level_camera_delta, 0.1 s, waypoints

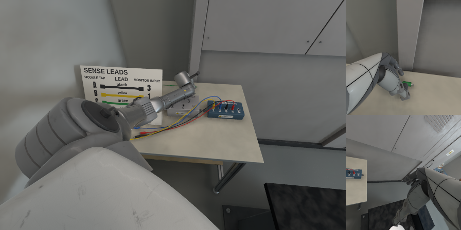R 450 147 160, 0 100 0, 72 0 70, 104, tips 9 -10 133, 25 112 135, 7 113 135, -11 113 131. L 138 680 825, 54 82 19, 33 0 -94, 13, tips 16 -30 122, 18 -72 123, 7 -47 80, -11 -44 71. Base. Head 46 51. Camera 705, 0 77 63, 100 0 0

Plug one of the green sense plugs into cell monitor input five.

R500500500500500500500 L508512500500500502501t500500500i500500500m500500500r500500500 B500500500 E496500
